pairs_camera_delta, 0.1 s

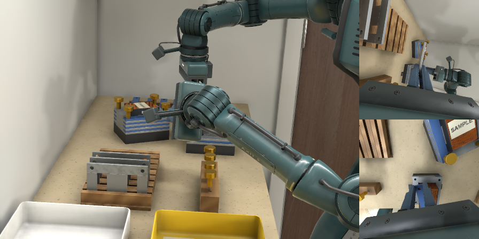R 28 -31 1467, -4 94 33, -18 -33 93, 19. L -13 -9 1241, -31 6 95, 9 -99 9, 5. Base. Camera 553, 5 -95 -32

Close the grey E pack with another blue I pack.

R: position x=-1 y=+19 z=-28 rotation rx=-1.2 ry=+9.4 rz=+3.4 grip=-10 | L: position x=+24 y=-1 z=+0 rotation rx=+13.2 ry=+3.3 rz=-1.5 grip=-5 | base forward=+0 left=+0 turn_left=+0.0
